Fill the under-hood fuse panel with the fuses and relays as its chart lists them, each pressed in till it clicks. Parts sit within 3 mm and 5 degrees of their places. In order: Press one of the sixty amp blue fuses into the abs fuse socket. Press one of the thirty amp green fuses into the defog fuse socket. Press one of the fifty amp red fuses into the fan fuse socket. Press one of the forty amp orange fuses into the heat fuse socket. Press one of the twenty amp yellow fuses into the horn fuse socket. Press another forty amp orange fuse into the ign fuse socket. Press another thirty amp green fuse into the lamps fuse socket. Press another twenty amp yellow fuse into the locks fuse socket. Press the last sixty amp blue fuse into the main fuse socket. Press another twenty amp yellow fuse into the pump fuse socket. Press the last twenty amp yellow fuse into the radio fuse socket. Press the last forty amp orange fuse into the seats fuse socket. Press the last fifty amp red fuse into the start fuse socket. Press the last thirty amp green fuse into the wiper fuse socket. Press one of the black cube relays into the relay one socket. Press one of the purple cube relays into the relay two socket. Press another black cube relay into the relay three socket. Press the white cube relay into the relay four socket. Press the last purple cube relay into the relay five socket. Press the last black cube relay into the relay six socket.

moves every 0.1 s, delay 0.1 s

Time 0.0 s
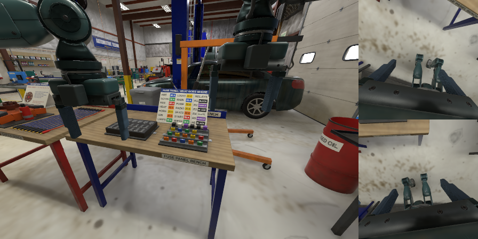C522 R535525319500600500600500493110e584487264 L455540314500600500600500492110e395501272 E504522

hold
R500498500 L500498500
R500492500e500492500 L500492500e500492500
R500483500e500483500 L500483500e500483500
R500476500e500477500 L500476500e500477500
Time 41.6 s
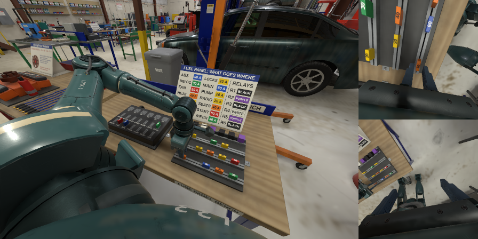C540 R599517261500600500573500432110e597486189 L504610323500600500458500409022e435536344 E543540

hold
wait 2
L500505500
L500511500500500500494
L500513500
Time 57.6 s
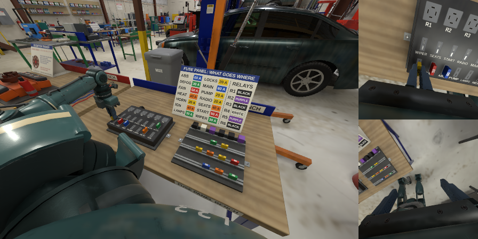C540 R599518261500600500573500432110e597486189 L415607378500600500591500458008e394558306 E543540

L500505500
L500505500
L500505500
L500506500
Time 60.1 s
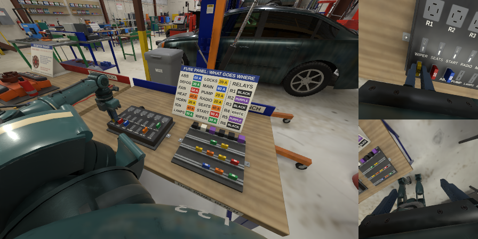C540 R599518261500600500573500432110e597486189 L415610378500600500591500458018e394558305 E543540

L500498500
L500494500
L500490500
L500487500500501500500
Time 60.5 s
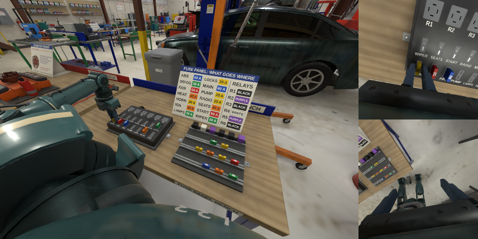C540 R599518261500600500573500432110e597486189 L415609378500600500591500458018e394558305 E543540

L502485499500504500500
L508486497500509500500
L516489494500513500504
L526494489500514500500
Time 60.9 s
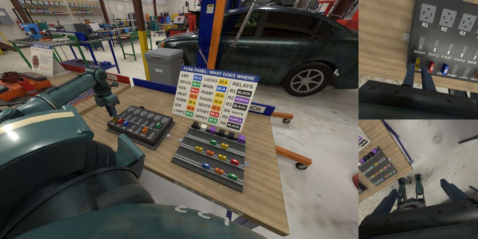C540 R599518261500600500573500432110e597486189 L417603377500600500586500450019e394557306 E543540

L536498485500515500500e501503501
L544500482499516500500e502503503
L548500481499516500500
L550500480500516499500
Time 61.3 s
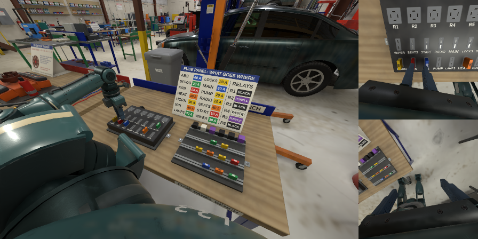C540 R599518261500600500573500432110e597486189 L433602370500600500573500432022e394557307 E543540

L550500479500515499500
L550500479500515499500
L552500479499516500500e512492522
L551501479499516500500
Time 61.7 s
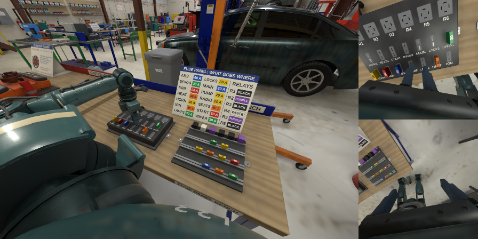C540 R599518261500600500573500432110e597486189 L454602361500600500556501417022e398554314 E543540

L551500480500516499500
L551500479500516499500
L551500479500516499500
L551500479499516499500
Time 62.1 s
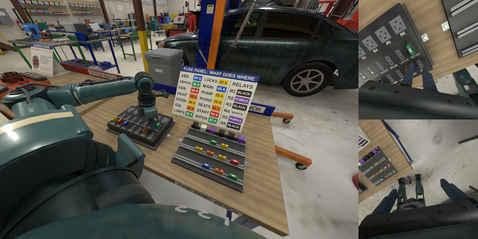C540 R599518261500600500573500432110e597486189 L475602352499600501535501406022e407546326 E543540

L550500479499515499500
L551500479500515499500
L551500479500516499500
L551499480500516500500e551480526
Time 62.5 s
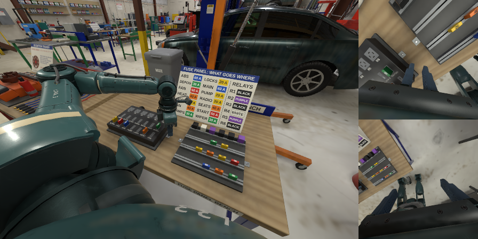C540 R599518261500600500573500432110e597486189 L496602343500600500513500401022e424537339 E543540

L551500480500516500500e555480522
L551500480500516499500e555484517
L549502480499516499500e554489512
L546505481499515499500e552492508
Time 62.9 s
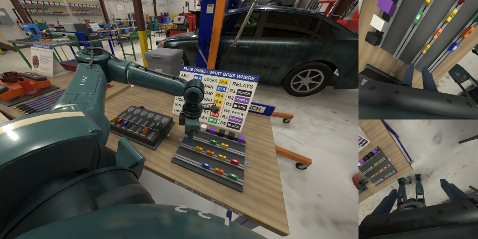C540 R599518261500600500573500432110e597486189 L517602334500600500489500401022e448530347 E543540

L540508484500515499500
L531511488500516499500
L519513492500515500500
L509513496500512500500
